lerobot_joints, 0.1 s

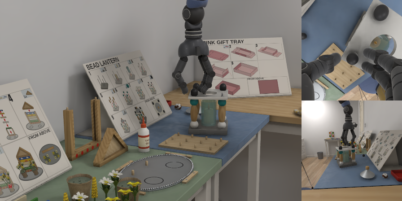R joints -22 130 0 117 -50 21 -64, 592 -571 171, -1 0 -100, -96 -29 1, 42, tips 0 -33 176, 15 31 178, -15 32 178. Torso joints 643. Base. Camera 729 1198 538, 1 -97 -23, -100 -1 -2
{"j1.pos": -22.0, "j2.pos": 130.1, "j3.pos": 0.3, "j4.pos": 117.3, "j5.pos": -50.2, "j6.pos": 20.9, "j7.pos": -63.8, "grip.pos": 28, "thumb_x.pos": 0.0, "thumb_y.pos": -32.9, "thumb_z.pos": 176.1, "index_x.pos": 15.2, "index_y.pos": 31.3, "index_z.pos": 177.7, "middle_x.pos": -15.2, "middle_y.pos": 31.7, "middle_z.pos": 178.0, "t1.pos": 643.1, "forward.pos": 0.0, "left.pos": 0.0, "turn_left.pos": 0.0}

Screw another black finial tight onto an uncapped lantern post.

{"j1.pos": -21.8, "j2.pos": 132.2, "j3.pos": -1.8, "j4.pos": 117.5, "j5.pos": -46.9, "j6.pos": 21.7, "j7.pos": -88.6, "grip.pos": 28, "thumb_x.pos": 0.0, "thumb_y.pos": -32.5, "thumb_z.pos": 176.0, "index_x.pos": 15.2, "index_y.pos": 31.4, "index_z.pos": 177.7, "middle_x.pos": -15.2, "middle_y.pos": 32.2, "middle_z.pos": 177.9, "t1.pos": 643.1, "forward.pos": 0.0, "left.pos": 0.0, "turn_left.pos": 0.0}
